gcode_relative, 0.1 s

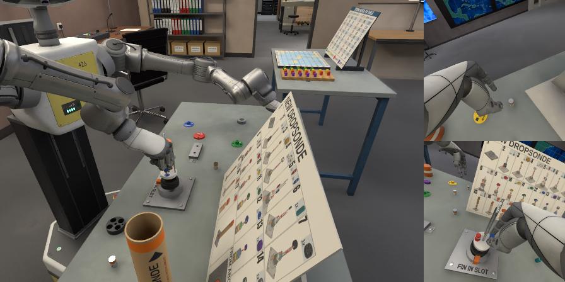R 544 -94 121, 1 27 -96, 99 11 4, 0, tips 17 39 134, 18 62 135, 7 48 68, -11 47 60. L 825 226 98, 11 -29 -95, -96 -27 -3, 17, tips 15 -28 134, 17 -74 135, 7 -47 80, -11 -43 71. Base. Camera 933 -574 566, -38 77 -52, 90 43 -1

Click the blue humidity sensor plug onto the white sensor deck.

T1 G91 G1 X0.7 Y0.2 Z-2.8
T2 G91 G1 X0.0 Y0.0 Z0.0 A0.0 B0.0 C0.0 S16.8
